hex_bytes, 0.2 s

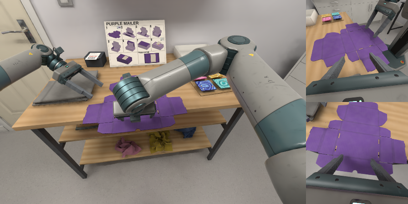R -69 425 371, -7 87 49, 99 0 14, 110. L -284 391 518, 78 61 -16, -13 -10 -99, 99. Base. Camera 461, 0 68 74, 100 0 0

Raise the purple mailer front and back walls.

7AD8008808008008002387EF7FE89F8898F56B5390800800800
